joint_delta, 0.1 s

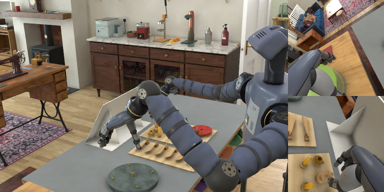R joints 16 62 6 59 84 -72 -54, 485 -637 109, 0 0 -100, 94 35 0, 16, tips 15 26 124, 15 69 125, 6 44 74, -10 40 66, -21 39 60. L joints 80 41 -46 91 68 -93 19, 610 225 392, 0 0 -100, -94 34 0, 96, tips 15 12 123, 21 -106 124, 4 -106 125, -13 -107 122, -28 -104 102. Torso joints 777. Base. Camera 511 1236 930, 2 -94 -35, -100 -1 -3

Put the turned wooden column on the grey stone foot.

R497488498486497512484494t500505500i500496500m499500501r500500499l500500500 B500500500
